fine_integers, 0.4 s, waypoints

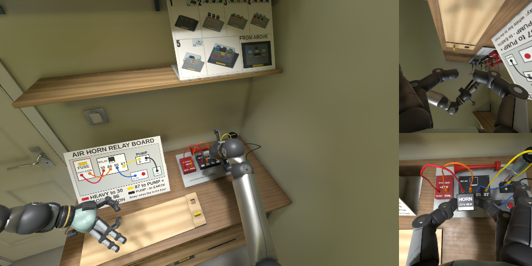R 665 -171 218, 68 13 -72, 18 -98 0, 21, tips 0 -20 144, 23 80 145, 0 19 146, -23 87 141. L 446 221 188, 20 -72 -66, 97 26 1, 21, tips 0 21 129, 23 -103 129, 0 -18 130, -23 -102 129. Base. Camera 138 -13 792, 75 -14 -64, -18 -98 0
66482,-17080,21790,-28410,-2643,-11475,2082,0,-1974,14366,2303,7977,14455,0,1878,14580,-2303,8676,14144,44620,22136,18807,14534,18944,-6484,2104,0,2054,12910,2303,-10256,12896,0,-1820,13036,-2303,-10235,12903,0,0,0

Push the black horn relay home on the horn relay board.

76499,-17890,22790,-28747,-2700,-10831,627,0,1003,12800,2303,7942,14472,0,-2537,11682,-2303,8668,14150,44627,22116,18770,14519,18776,-6550,2061,0,2043,12915,2303,-10187,12975,0,-1829,13028,-2303,-10292,12875,10,-23,-6
